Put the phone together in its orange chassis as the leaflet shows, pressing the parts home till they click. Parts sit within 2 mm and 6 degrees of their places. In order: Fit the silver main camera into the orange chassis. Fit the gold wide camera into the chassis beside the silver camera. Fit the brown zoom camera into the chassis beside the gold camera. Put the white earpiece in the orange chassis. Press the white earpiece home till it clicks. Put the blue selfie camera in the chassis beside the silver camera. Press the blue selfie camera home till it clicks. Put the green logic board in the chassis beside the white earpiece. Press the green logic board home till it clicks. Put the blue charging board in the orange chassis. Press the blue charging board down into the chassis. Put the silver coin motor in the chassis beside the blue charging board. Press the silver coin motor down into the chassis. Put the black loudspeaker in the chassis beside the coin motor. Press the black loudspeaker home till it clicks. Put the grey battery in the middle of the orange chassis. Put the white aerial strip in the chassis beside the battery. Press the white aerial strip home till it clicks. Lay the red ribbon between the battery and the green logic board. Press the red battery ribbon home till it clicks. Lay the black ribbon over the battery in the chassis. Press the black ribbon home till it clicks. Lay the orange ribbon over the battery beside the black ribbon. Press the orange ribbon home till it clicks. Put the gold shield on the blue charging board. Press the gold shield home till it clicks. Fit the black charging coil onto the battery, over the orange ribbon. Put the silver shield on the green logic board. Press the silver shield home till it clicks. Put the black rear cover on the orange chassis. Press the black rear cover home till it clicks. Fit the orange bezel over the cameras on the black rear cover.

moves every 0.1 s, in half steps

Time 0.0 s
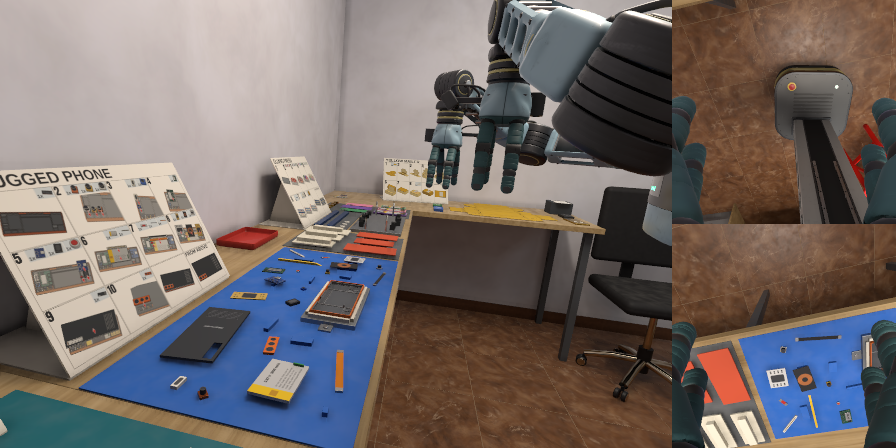C512 R569515477501600500457500410112t519434631i519566631m481566631r481434631e634490501 L561506387499600501543500590112t519566631i519434631m481434631r481566631e557486319

R502498498 L502500498
B502500501
B509500504
B518500508
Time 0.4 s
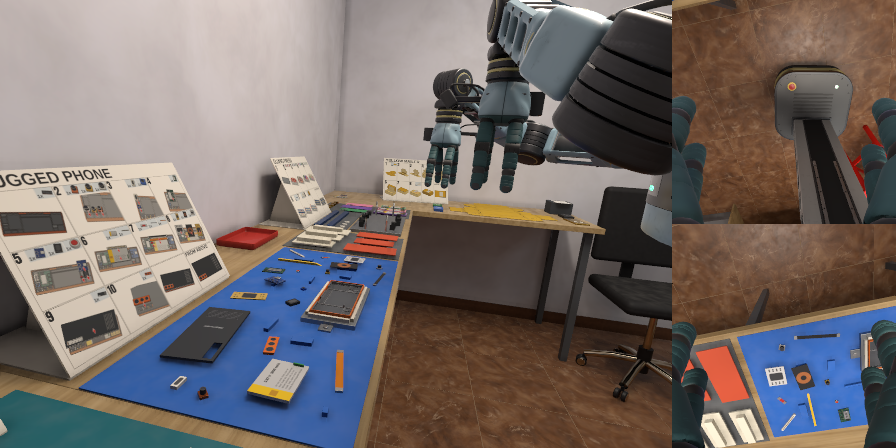C512 R567514477500600500457500410112t519434631i519566631m481566631r481434631e632490502 L560506387499600501542500591112t519566631i519434631m481434631r481566631e556486319

B526500512
R495504503 B534499515
B541499518
L502498500 B547500521
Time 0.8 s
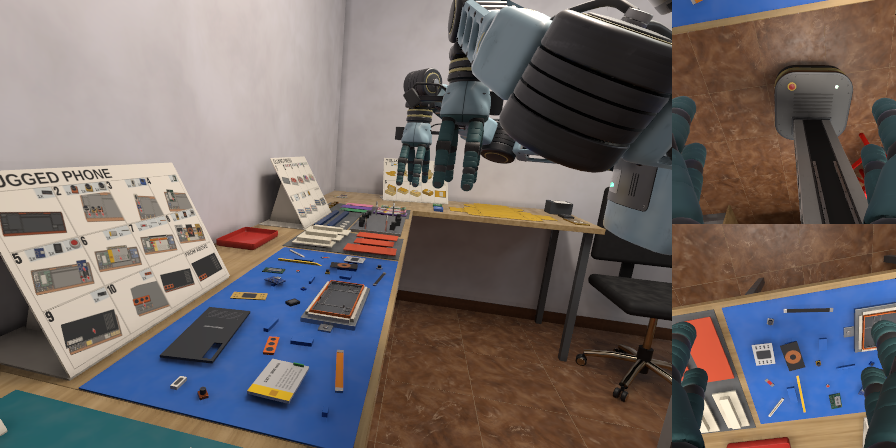C512 R548515480501600500462500408112t519434631i519566631m481566631r481434631e615490506 L545506389499600501538500592112t519566631i519434631m481434631r481566631e546486320

B551500523
B554500524
B555500525
B555500525
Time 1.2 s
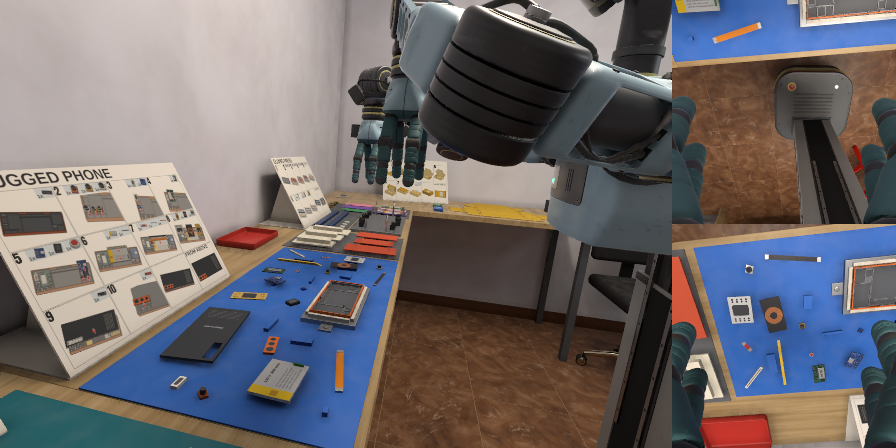C512 R524515481501600500467500405112t519434631i519566631m481566631r481434631e586490512 L527506390499600501532500595112t519566631i519434631m481434631r481566631e531486322

B553500524
B550500523
B546500521
B541500518
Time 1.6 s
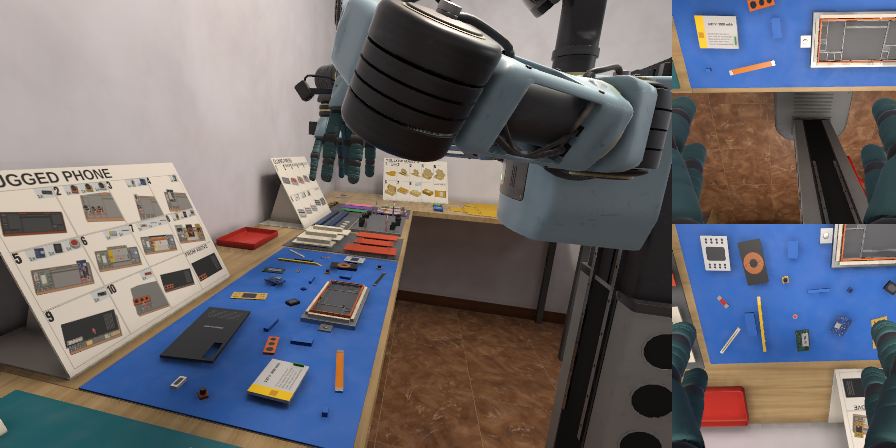C512 R496515480501600500475501403112t519434631i519566631m481566631r481434631e558490515 L505506390499600501525500597112t519566631i519434631m481434631r481566631e516486322

B534500515
B525500511
B516500508
B508500504
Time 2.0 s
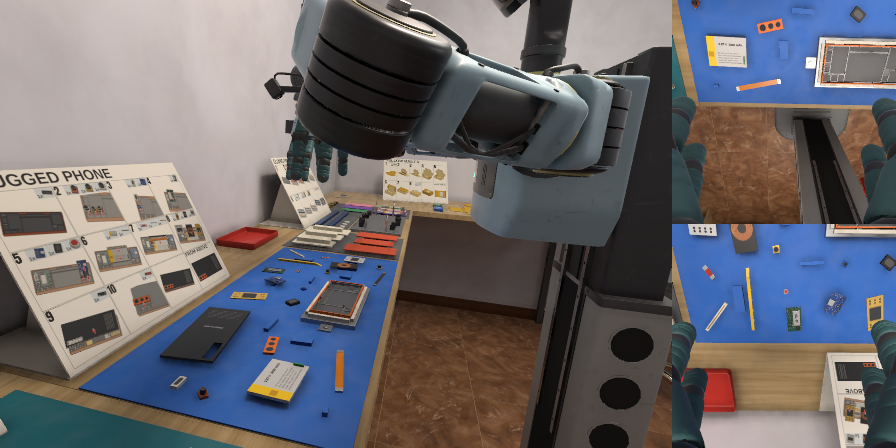C512 R484515479501600500478501403112t519434631i519566631m481566631r481434631e543490517 L496506389499600501522500598112t519566631i519434631m481434631r481566631e508486321

hold
hold
hold
hold
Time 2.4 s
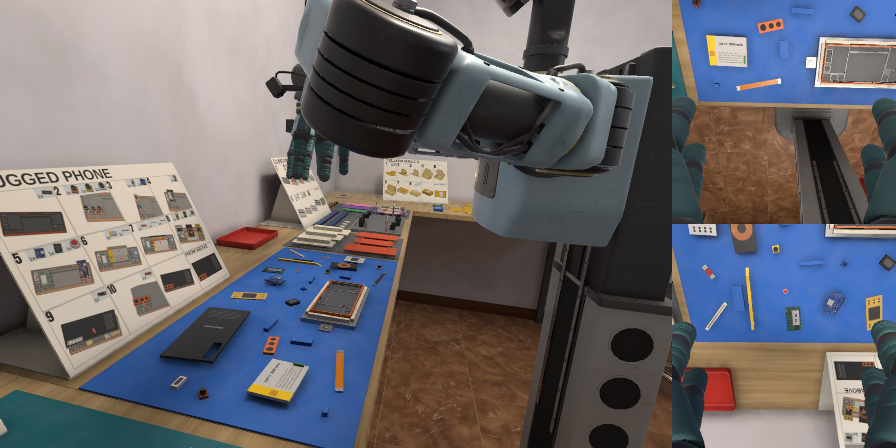C512 R484515479501600500478500403112t519434631i519566631m481566631r481434631e543490516 L497506389499600501522500598112t519566631i519434631m481434631r481566631e508486321

hold
hold
hold
hold
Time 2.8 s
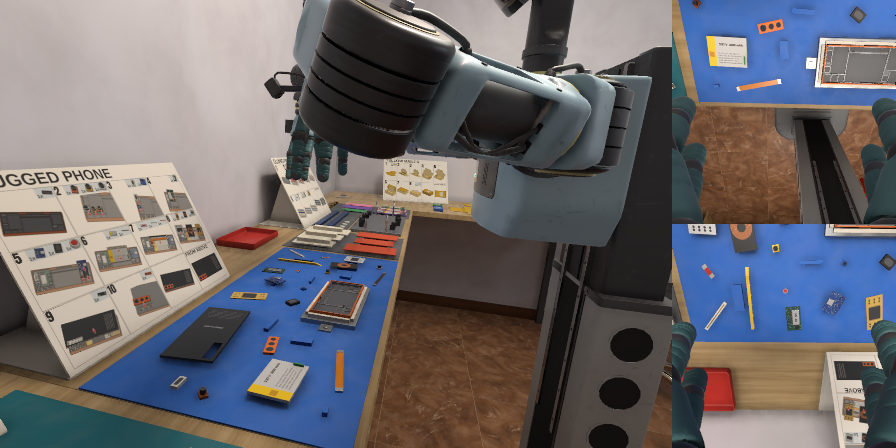C512 R484515479501600500478501403112t519434631i519566631m481566631r481434631e542490516 L496506389499600501522500598112t519566631i519434631m481434631r481566631e508486321

hold
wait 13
R524506505500498498500t500503500i500497500m500497500r500503500e515498515 L489510486500500502500t500497500i500504500m500504500r500496500e509498483
R549516511499496496500t500512500i500488500m500488500r500512500e532494533 L471524472501500504500t500488500i500512500m500512500r500488500e521496465
R578532519499494494500e559488554 L448544451502498509500t500488500i500512500m500512500r500488500e537492444
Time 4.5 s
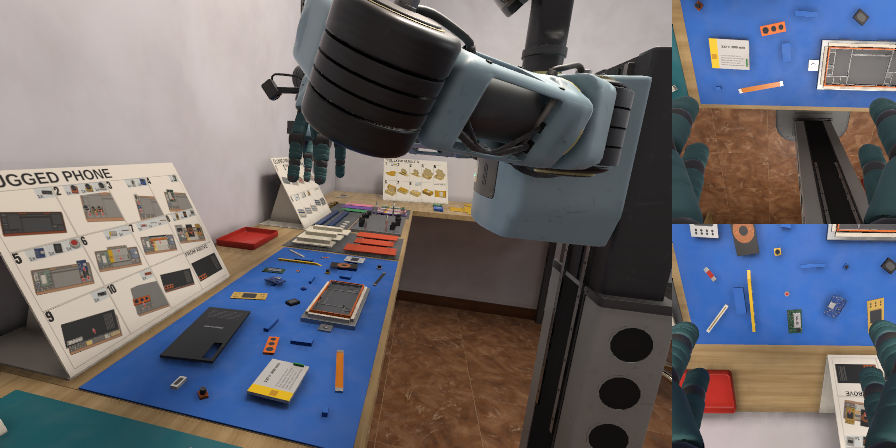C512 R485515479501600500478501402112t519436631i519564631m481564631r481436631e544490518 L495507388499600501522500598112t519564631i519436631m481436631r481564631e509485319

R599546523498494489500t500511500i500489500m500489500r500511500e577482564 L433562438504498511500t500489500i500511500m500511500r500489500e545504435
R617562529496492487500t500511499i500490499m500490499r500510499e593480567 L422580428504498513500t500489500i500511500m500511500r500489500e550518432
R627574531495492485500t500511497i500489499m500489499r500511499e602492564 L419594425503498515500t500489497i500511498m500511498r500489498
R630584531495492483500t500511491i500489494m500489494r500511494 L417602425503498517500t500489492i500511494m500511494r500489494
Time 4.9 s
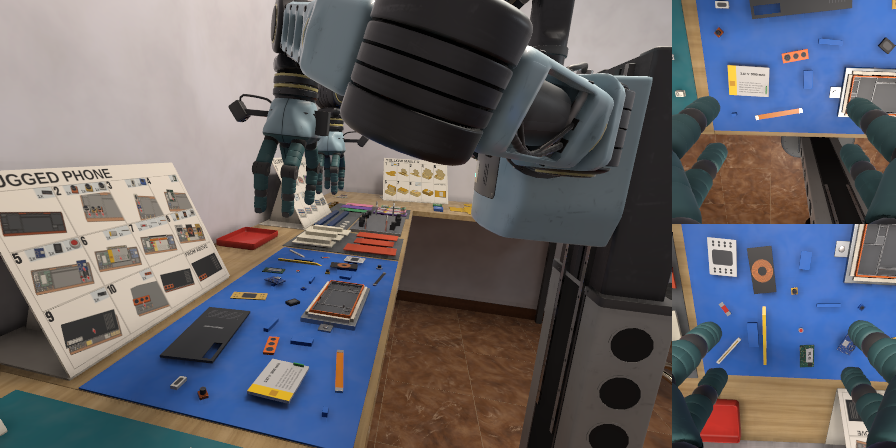C512 R500523483505600500482501402083t519451631i519550631m481550631r481450631e558487529 L485517379494600503521499598083t519549631i519450631m481450631r481550631e516487309

R628590531495492483500t500516484i500487487m500487487r500513487 L419608425503498517500t500486485i500512487m500512487r500488487
R625596530497490483500t500515484i500483483m500483483r500517483 L422616428503498517500t500485484i500516483m500516483r500484483
R621604527497490483500t500512487i500486485m500486485r500514485 L426622431501498516500t500487487i500514485m500514485r500486485
R615612526497490483500t500509492i500490489m500490489r500510489 L431630438501498516500t500491491i500511489m500511489r500489489
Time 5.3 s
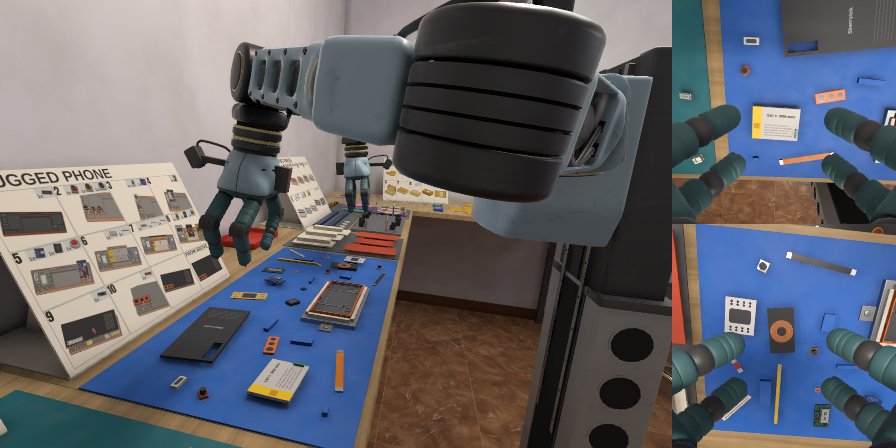C512 R521539489514599499487501401044t519471613i519531617m481531617r481469617e573491536 L471536366486599504520499598044t519529614i519469616m481469616r481531616e523492303

R608618523497490483500t500508496i500492493m500492493r500508493 L436632443503498517500t500492495i500509493m500509493r500491493
R592618520497492485500t500510498i500492496m500492496r500508496 L446632453503498517500t500491498i500508496m500508496r500492496
R577614515499492485500i500491497m500491497r500509497 L457626461503498515500t500490499i500509498m500509498r500491498
R559602511498492487500t500505500i500491499m500491499r500509499 L469612472501498515500t500495500i500506499m500506499
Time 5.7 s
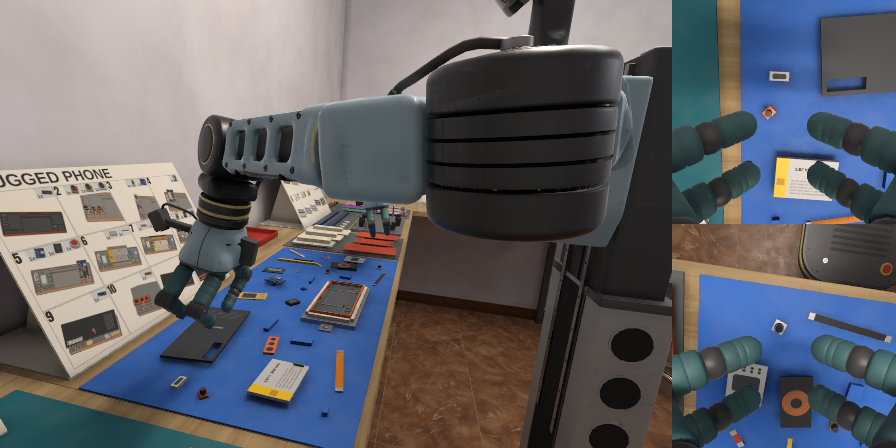C512 R536558492522598498492500400024t519482609i519522610m481522610r481478610e584495538 L461557358479598505519499598024t519519609i519478610m481478610r481522610e525497301

R541588508t500504500i500494499m500494499r500506499 L479592480502500513500t500495499i500506499m500506499r500494499
R526558505t500501499i500499499m500499499r500501499 L488562488t500497500i500505500m500505500r500495500
R514532503500498498500t500504498i500495497m500495497r500505497 Lt500499500i500501500m500501500r500499500
Rt500501500i500499500m500499500r500501500 Lt500496498i500506497m500506497r500494497
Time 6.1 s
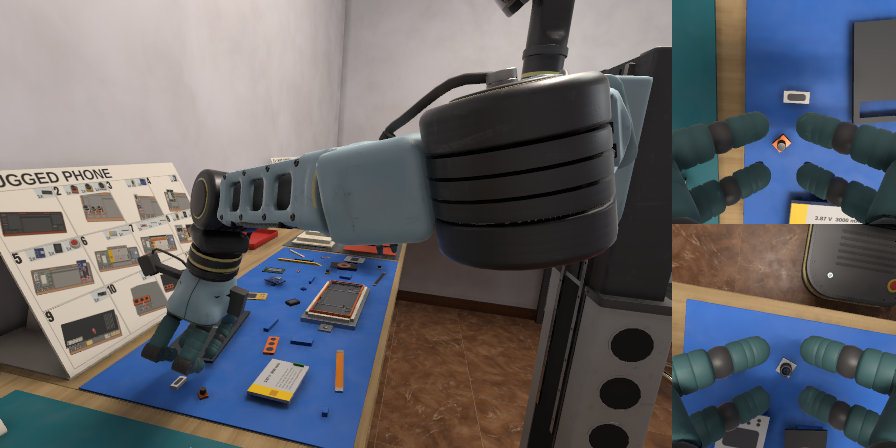C512 R541569493526597499494500400015t519485608i519516608m481516608r481484608e586498538 L458569356474596506519499598014t519514609i519484609m481484609r481516609e526500301

Rt500503499i500495498m500495498r500505498 Lt500499500i500503500m500503500r500497500
Rt500505497i500493496m500493496r500507496 Lt500497498i500505497m500505497r500495497
Rt500499501i500500501m500500501r500500501 Lt500501501i500499501m500499501r500501501
Li500500501m500500501r500501501
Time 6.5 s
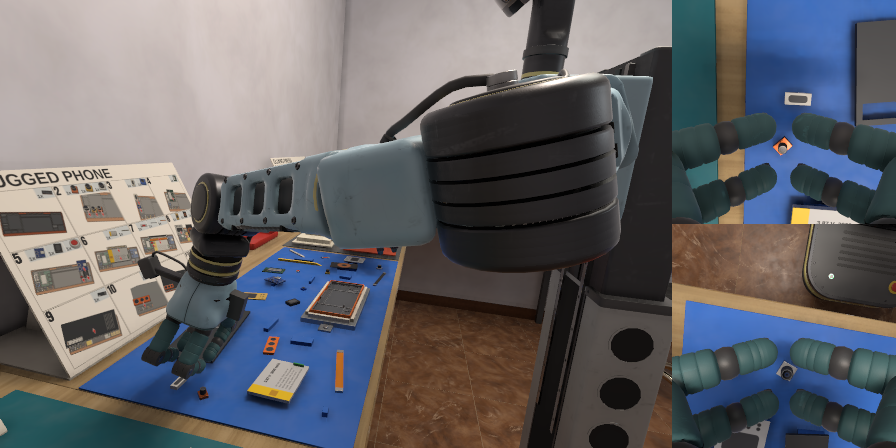C512 R542569493526597499495500400006t519489607i519511606m481511606r481489606e586498538 L458569356473596506519499598008t519512608i519488607m481488607r481512607e526500301

hold
R502498498 Li500500501m500500501
L504498501
hold
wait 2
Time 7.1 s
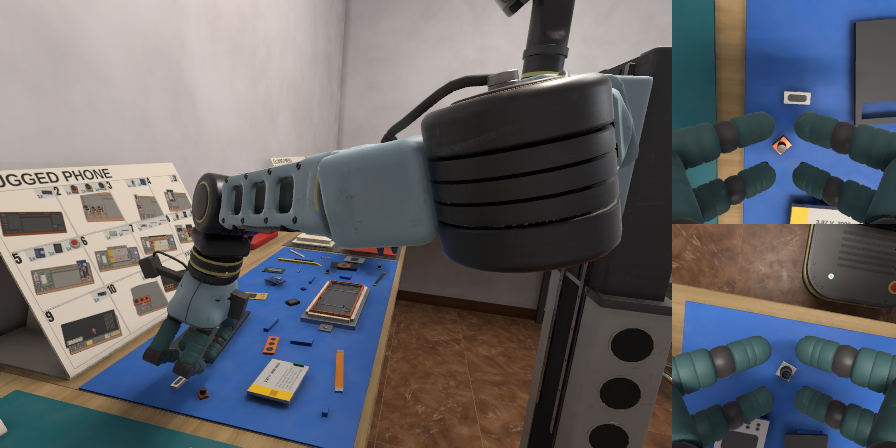C512 R542569493526597499495500400013t519485609i519514609m481514609r481486609e586498538 L458569356473596506519499598010t519513609i519487609m481487609r481513609e526500301

R502514498
R502528498
R503538496
R502540498
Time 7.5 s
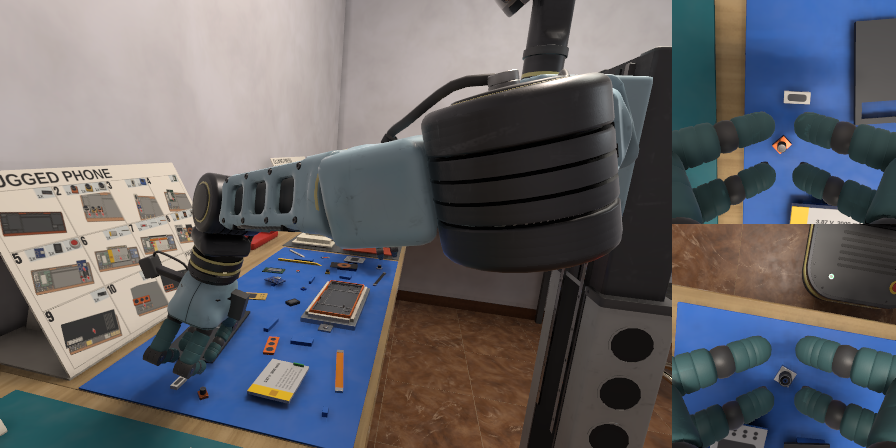C512 R542573493526596499495500400013t519485609i519514609m481514609r481486609e585499538 L458569356473596506519499598010t519513609i519487609m481487609r481513609e526500301

R502532498
R502522500
R502512500
hold
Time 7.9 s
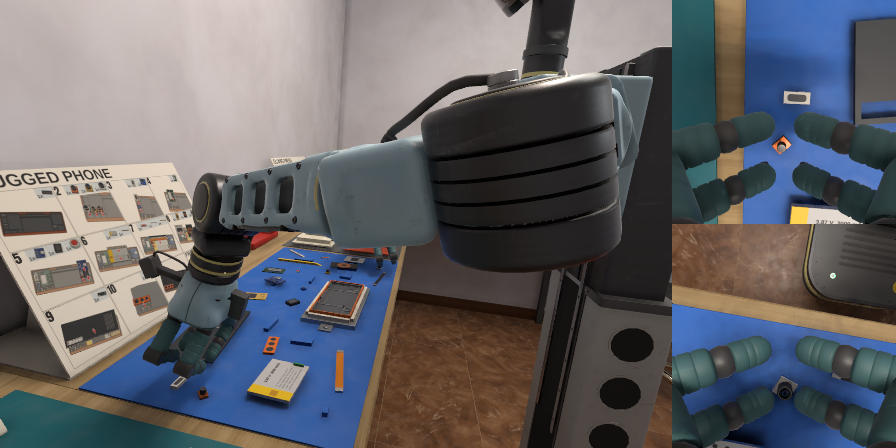C512 R542577493526596499495500400013t519485609i519514609m481514609r481486609e584500538 L458569356473596506519499598010t519513609i519487609m481487609r481513609e526500301

hold
Rt500505499i500495500m500495500r500505500
Rt500505499
Rt500505500
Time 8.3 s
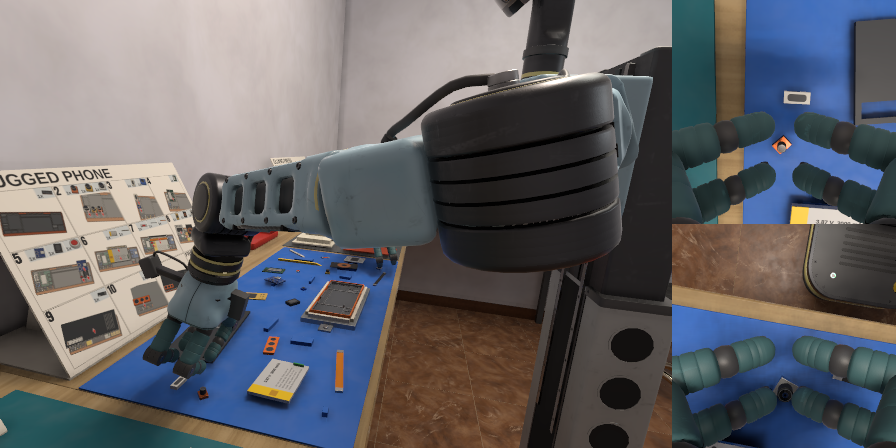C512 R542577493526597499495500400007t519489609i519511609m481511609r481489609e584500538 L458569356473596506519499598010t519513609i519487609m481487609r481513609e526500301

Rt500505500i500495500m500495500r500505500
Ri500495500m500495500r500505500
Rt500505500i500495500m500500501r500500501
Rt500500499i500499499m500499499r500501499
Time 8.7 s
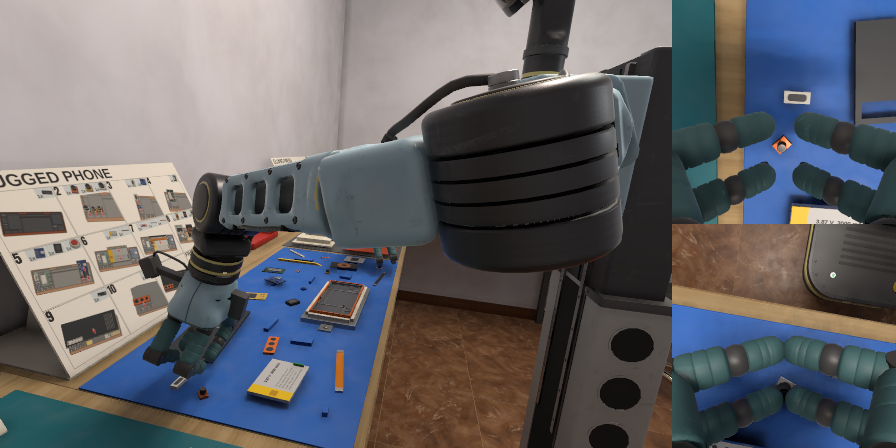C512 R542577493526597499495500400000t519494609i519507609m481509610r481491610e584500538 L458569356473596506519499598010t519513609i519487609m481487609r481513609e526500301

R502494500t500501498i500498497m500496497r500504497
R502486500t500502497i500496495m500494495r500506495
R502476500i500495496
R502470498i500496497
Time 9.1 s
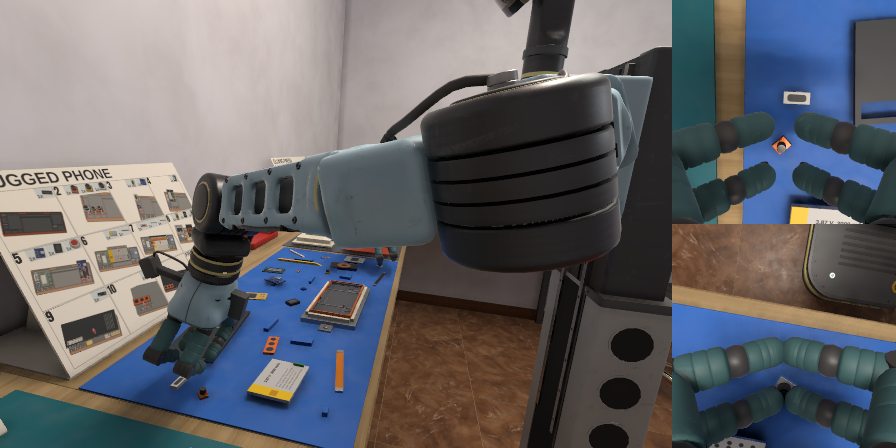C512 R542575493526597499495500400000t519494608i519506607m481508609r481492609e585500538 L458569356473596506519499598010t519513609i519487609m481487609r481513609e526500301

R502466500
R502466500r500506496
R502474500
hold
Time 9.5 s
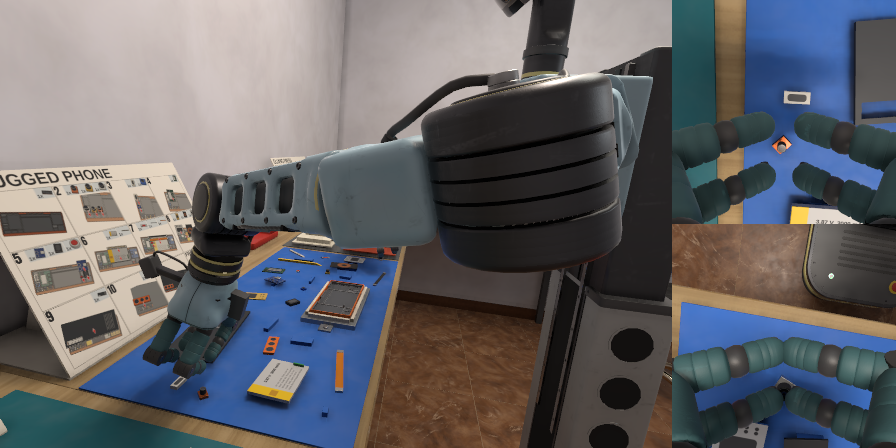C512 R542570493526597499495500400000t519494608i519506607m481508609r481492609e586498538 L458569356473596506519499598010t519513609i519487609m481487609r481513609e526500301

hold
hold
hold
R492492478500498500500
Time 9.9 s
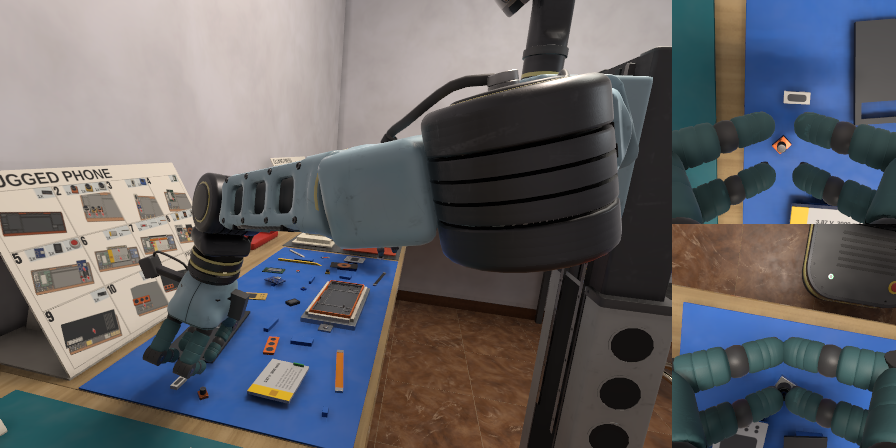C512 R542570493526597499495500400000t519494608i519506607m481508609r481491609e586498538 L458569356473596506519499598010t519513609i519487609m481487609r481513609e526500301

R483484452500494500500
R469478419500488500500
R460478392500484500500
R452482370500482500500e361528449
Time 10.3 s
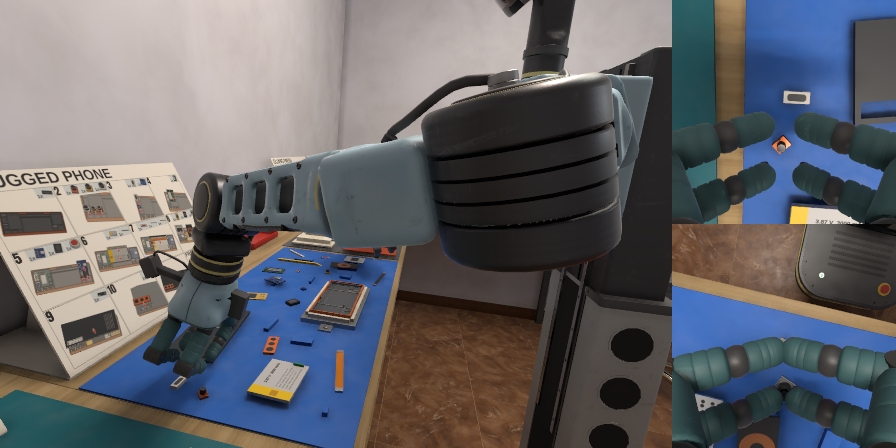C512 R537567481526596501501501400000t519494608i519506607m481508609r481491609e576501536 L458569356473596506519499598010t519513609i519487609m481487609r481513609e526500301

R446486357500482500500
R445490351500480500500
R444492347500480502500
R446496347500480502500
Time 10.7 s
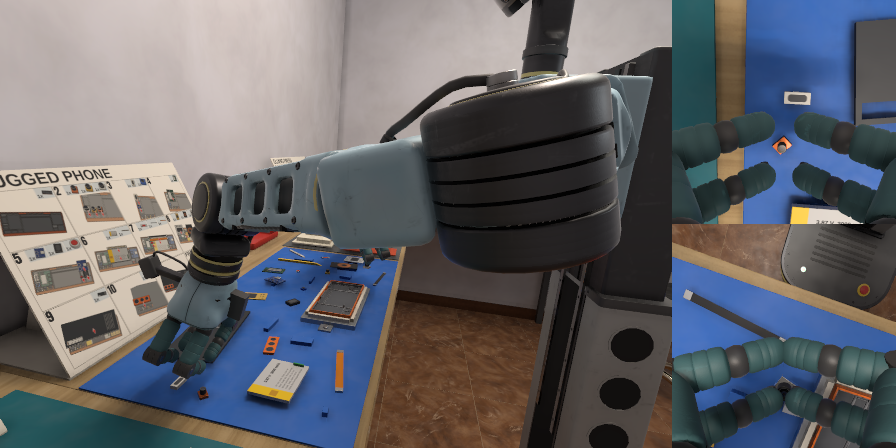C512 R528565458527596504511501401000t519494608i519506607m481508609r481491609e553506523 L458569356473596506519499598010t519513609i519487609m481487609r481513609e526500301

R444500347498480502500
R446504347498480502500 L502498500
R446508347498480502500
R448512356498480502500
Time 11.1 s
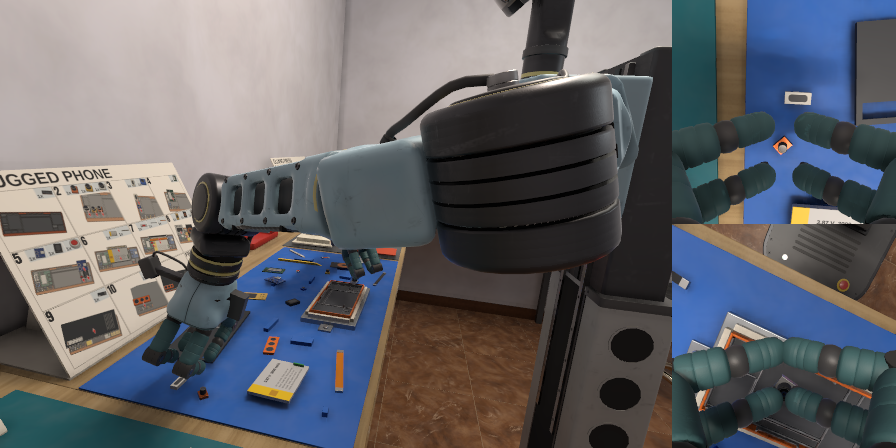C512 R519566434527596507522501403000t519494608i519506607m481508609r481491609e536509502 L458569356473596506519499598010t519513609i519487609m481487609r481513609e526500301

R452516369497482504500
R460520388497484504500
R468520410497488504500
R480516443
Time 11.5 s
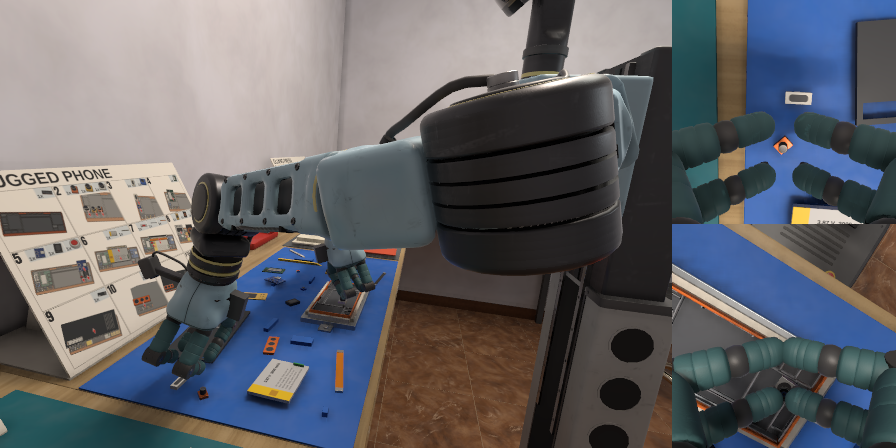C512 R513569416526596509530501405000t519494608i519506607m481508609r481491609e529510482 L458569355473596506519499598010t519513609i519487609m481487609r481513609e526500301

R489510471
hold
hold
hold
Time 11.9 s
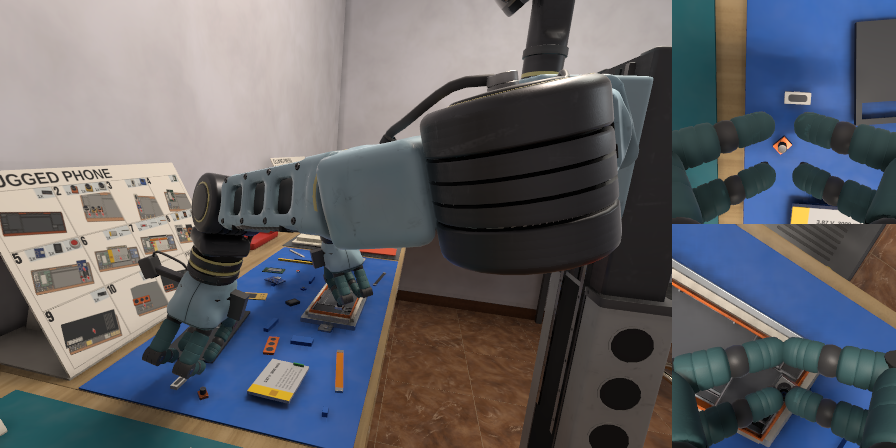C512 R512570414525596509531501405000t519494608i519506607m481508609r481491609e528511478 L458569356473596506519499598010t519513609i519487609m481487609r481513609e526500301

hold
hold
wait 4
R502502500500496500500
R504504499500492502500
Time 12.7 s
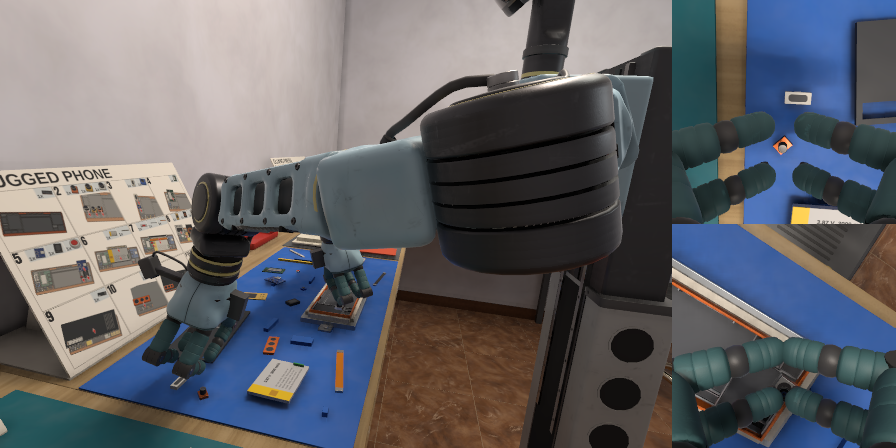C512 R512570414525596509532501405000t519494608i519506607m481508609r481491609e528511478 L458569356473596506519499598010t519513609i519487609m481487609r481513609e526500301

R505510497500492502500
R503516496500492502500
R502518498
R502518500
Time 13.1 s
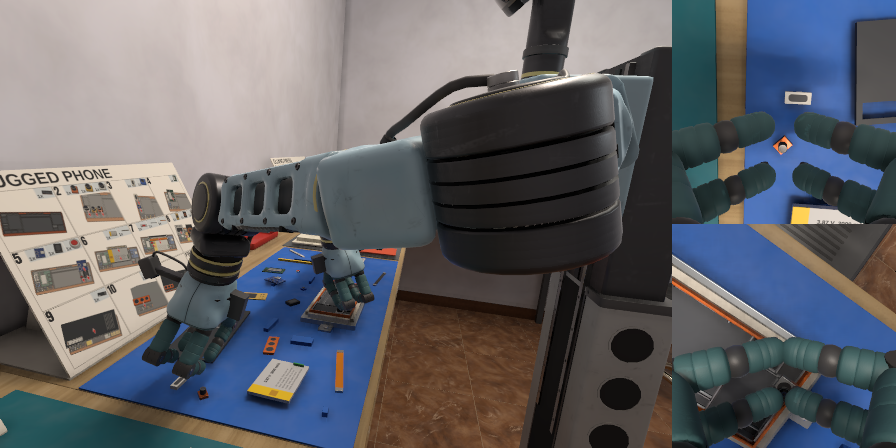C512 R512572413524597510535501406000t519494608i519506607m481508609r481491609e528511477 L458569356473596506519499598010t519513609i519487609m481487609r481513609e526500301

R502514500
hold
hold
hold
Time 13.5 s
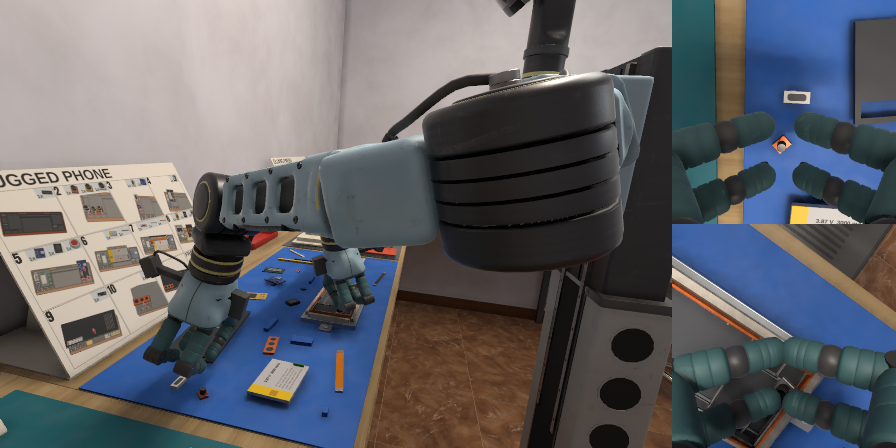C512 R512573413523597510536501407000t519494608i519506607m481507607r481490609e529512477 L459569356473596506519499598010t519513609i519487609m481487609r481513609e526500301

R504506499498496498500
R506508501498492498500
hold
hold
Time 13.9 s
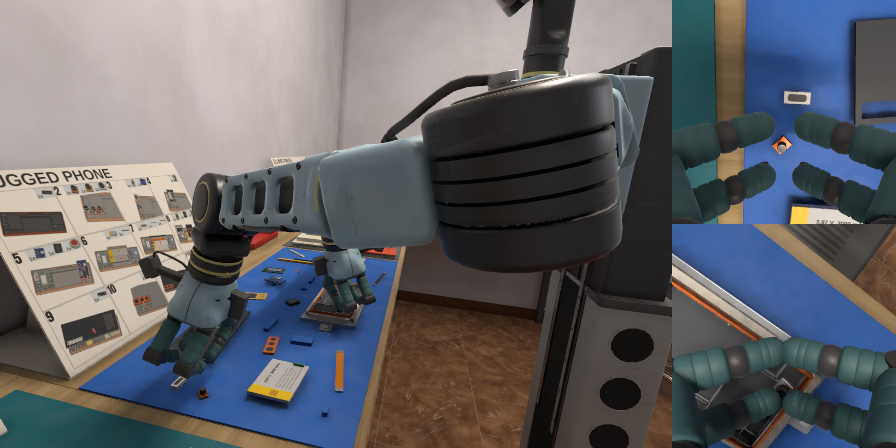C512 R512573413523597509538500407000t519494608i519506607m481507606r481490609e529512477 L458569356473596506519499598010t519513609i519487609m481487609r481513609e526500301

R504508499
hold
hold
hold
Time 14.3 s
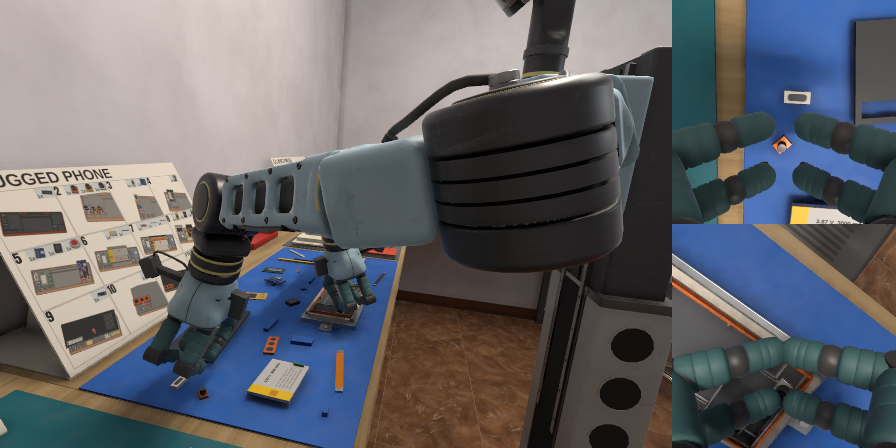C512 R512573413523597510538500408000t519494608i519506607m481507606r481490608e529512477 L458569356473596506519499598010t519513609i519487609m481487609r481513609e526500301

R506508501500480498500
R506508503500466498500m500496499
R506514503500466498500
R506518501
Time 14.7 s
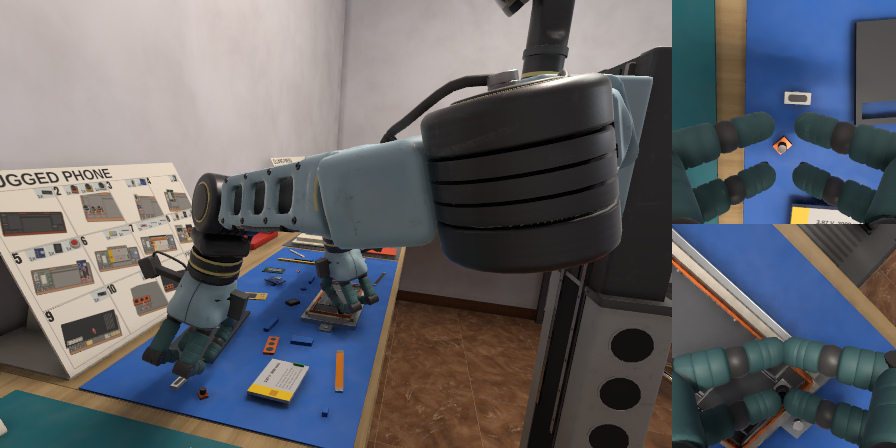C512 R512574414521597513550500414000t519494608i519506607m481508607r481490607e528511477 L458569356473596506519499598010t519513609i519487609m481487609r481513609e526500301

R506518501
hold
Rm500495498
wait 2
R504508501
R502502502
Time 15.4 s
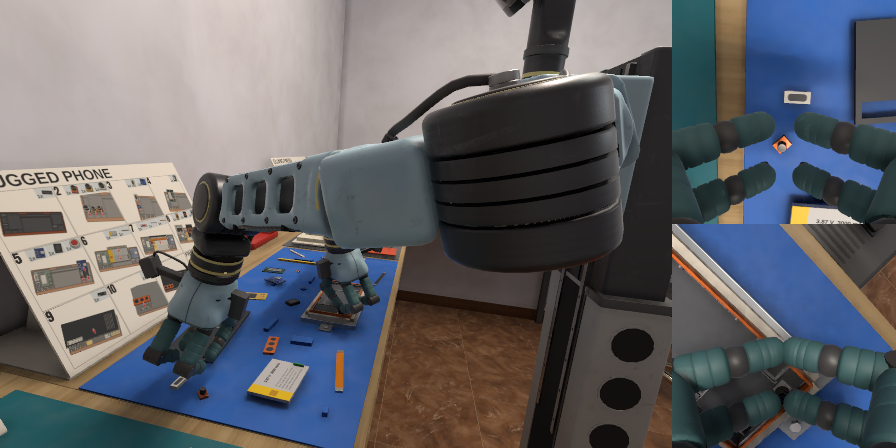C512 R512574414520597512552500415000t519494608i519506607m481507606r481490606e528511477 L458569356473596506519499598010t519513609i519487609m481487609r481513609e526500301

Rt500500499i500499499m500498500r500505500
Rt500495501i500504501m500503502r500499502
Rt500493502i500508502m500506502r500496502
Rt500493501m500507502r500495502
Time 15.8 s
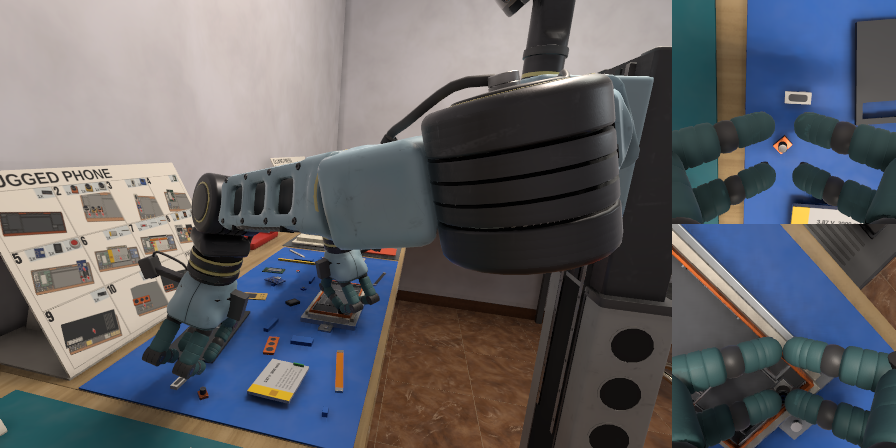C512 R512574414521597513553500415003t519490608i519509608m481509607r481490607e528511477 L458569356473596506519499598010t519513609i519487609m481487609r481513609e526500301

Rt500496501m500507502r500494503
Rm500504501r500494503
Rm500504502r500497501
R502500500m500504503r500500501
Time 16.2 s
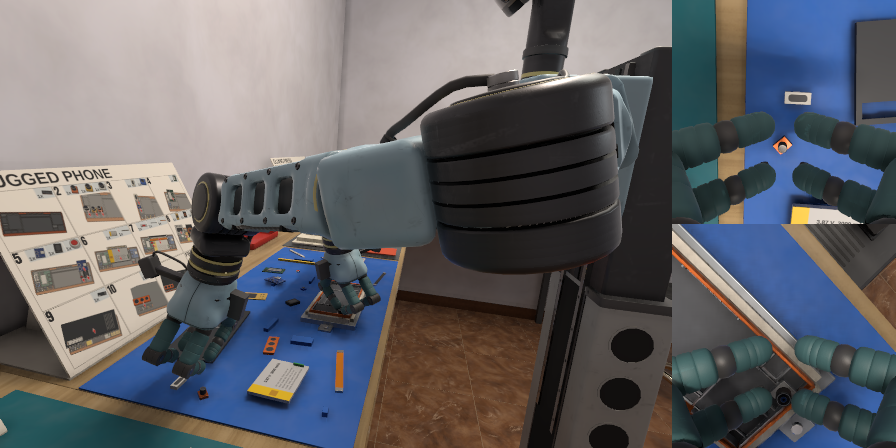C512 R512574414521597513553500415012t519486609i519514609m481512607r481484609e528511477 L458569356473596506519499598010t519513609i519487609m481487609r481513609e526500301

R502496500r500501500
R502492500m500505504
R502490500
R502488500t500505500i500495500m500497502r500505500
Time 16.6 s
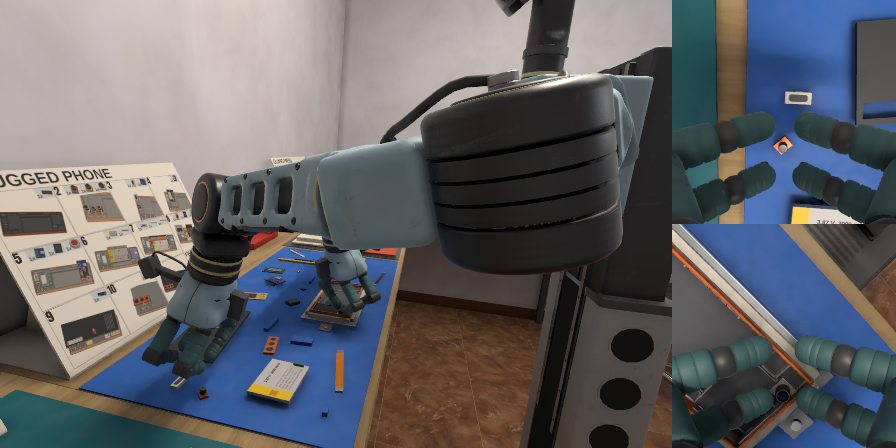C512 R512573414522597513553500415012t519486609i519514609m481516610r481485609e528511477 L458569355473596506519499598010t519513609i519487609m481487609r481513609e526500301

R504490503m500495500
Rt500505500i500495500m500494499r500505500
R501496504t500505500i500495500m500494499r500505500
Rt500505500i500495500m500494499r500505500
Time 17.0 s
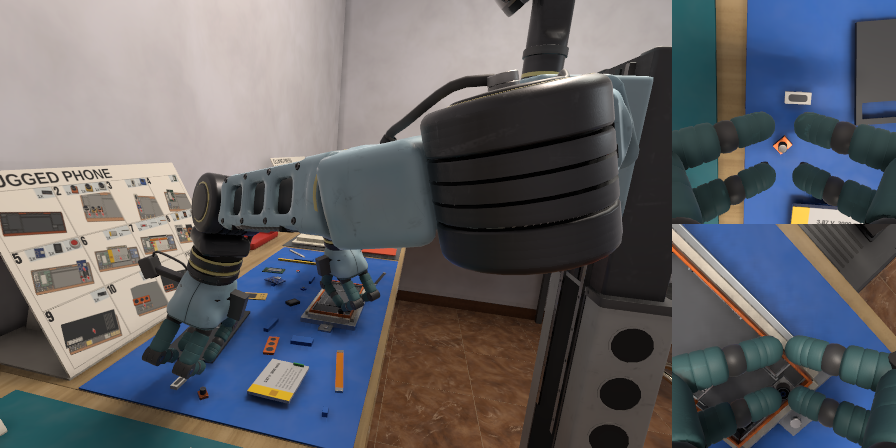C512 R512572414522597513553500415000t519493609i519508609m481509610r481491610e528510477 L458569356473596506519499598010t519513609i519487609m481487609r481513609e526500301

R502500502m500494500r500505500
R502504502t500501499i500498499m500498499r500502499
R502512502t500503497i500494496m500496496r500505496
R502518502t500505496i500492494m500493494r500507494
